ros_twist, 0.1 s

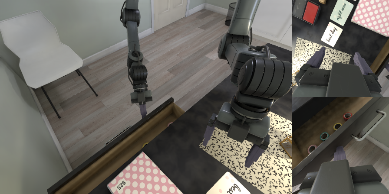R 489 74 46, 56 51 -66, 64 -77 -5, 0. L 542 395 242, 29 9 -95, 1 -100 -9, 94. Base. Camera 776 329 651, -50 -41 -77, -58 81 -6

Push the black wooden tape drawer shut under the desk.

right_twist: {linear: {x: 0.057, y: 0.201, z: -0.001}, angular: {x: 0.16, y: -0.28, z: 0.49}}
right_gripper: {position: 0.000}
left_twist: {linear: {x: 0.000, y: 0.000, z: 0.000}, angular: {x: 0.00, y: 0.00, z: 0.00}}
left_gripper: {position: 0.094}
cmd_vel: {linear: {x: 0.000, y: 0.000}, angular: {z: 0.00}}
